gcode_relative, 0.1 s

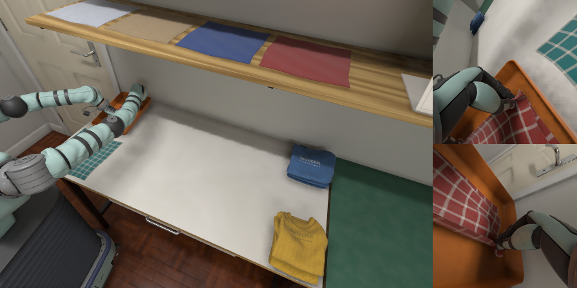R 787 -204 829, 32 -3 -95, 53 83 15, 0, tips 11 37 105, 18 39 104, 2 41 106. L 594 -193 828, 10 -1 -100, -3 100 -2, 0, tips 12 -31 105, 18 -42 105, 3 -41 106. Base. Camera -149 -835 1641, 67 11 -74, 21 -98 5

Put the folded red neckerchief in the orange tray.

T1 G91 G1 X-0.5 Y-3.0 Z-2.7
T2 G91 G1 X0.1 Y-2.7 Z-2.2
